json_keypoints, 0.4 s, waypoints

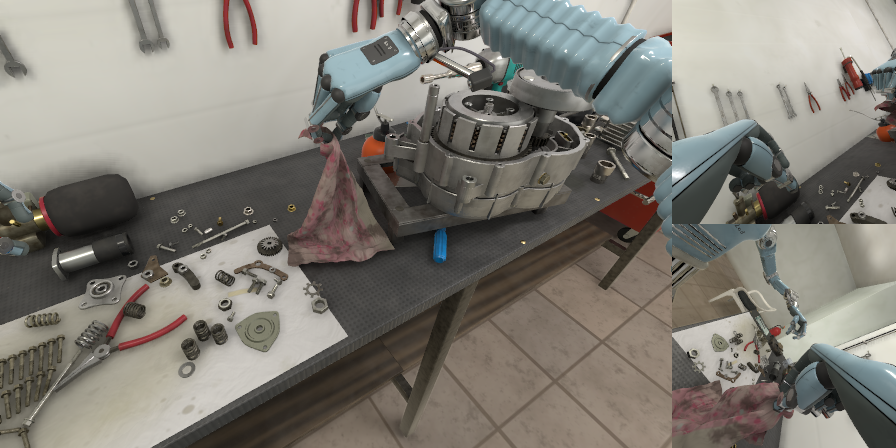R 580 -168 1115, 37 13 -92, -19 98 6, 0, tips 16 75 126, 19 89 126, 7 69 67, -9 64 58, -22 62 51. L 512 224 1096, 37 -42 -83, -86 17 -47, 3, tips 17 -69 129, 16 -108 127, 7 -69 82, -10 -63 72, -20 -60 62. Head -19 41. Camera 126 -27 1356, 71 -24 -66, -32 -95 0
{"right": {"points": [535.1, -184.0, 1225.8, 581.5, -178.0, 1114.8, 577.6, -158.4, 1116.0], "thumb": [16.2, 75.0, 125.8], "index": [18.7, 89.5, 126.1], "middle": [7.2, 69.3, 67.0], "ring": [-9.5, 64.2, 57.7], "little": [-21.8, 62.4, 51.0]}, "left": {"points": [467.6, 275.2, 1195.6, 501.7, 226.4, 1090.7, 521.5, 222.4, 1101.5], "thumb": [17.4, -69.4, 128.8], "index": [16.5, -108.4, 127.2], "middle": [6.7, -69.1, 82.2], "ring": [-9.7, -63.1, 72.2], "little": [-20.5, -60.3, 62.3]}, "head": [-0.325, 0.721]}

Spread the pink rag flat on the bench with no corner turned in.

{"right": {"points": [535.4, -181.5, 1226.2, 579.7, -173.2, 1114.6, 573.4, -154.2, 1115.3], "thumb": [18.3, 92.4, 118.5], "index": [22.6, 70.1, 117.9], "middle": [7.3, 68.5, 66.6], "ring": [-9.7, 64.5, 57.5], "little": [-21.1, 62.4, 51.2]}, "left": {"points": [467.7, 275.3, 1195.3, 501.8, 226.4, 1090.6, 521.4, 222.4, 1101.3], "thumb": [16.5, -69.2, 127.9], "index": [16.1, -107.8, 127.4], "middle": [6.9, -69.1, 81.9], "ring": [-10.0, -63.3, 72.1], "little": [-19.7, -60.2, 62.3]}}
